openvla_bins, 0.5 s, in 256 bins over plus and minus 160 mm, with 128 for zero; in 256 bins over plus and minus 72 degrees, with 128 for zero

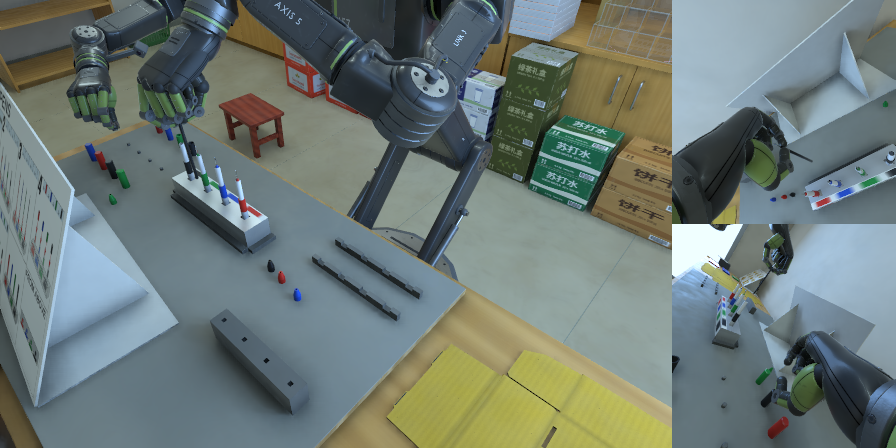R -447 -183 890, 20 96 19, 26 13 -96, 9, tips 18 30 106, 18 65 107, 6 43 74, -10 40 66, -22 39 60. L -223 -136 637, -1 78 63, 70 -45 56, 0, tips 18 -37 106, 19 -53 108, 7 -45 63, -10 -43 56, -22 -42 51. Base. Camera 1361, -3 -75 -66

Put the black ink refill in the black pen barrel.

128 128 128 128 128 128 25 128 128 128 128 128 128 128 128 128 128 128 128 128 128 128 85 63 187 126 127 129 0 128 128 128 128 128 128 128 128 128 128 128 128 128 128 128 128 128 128
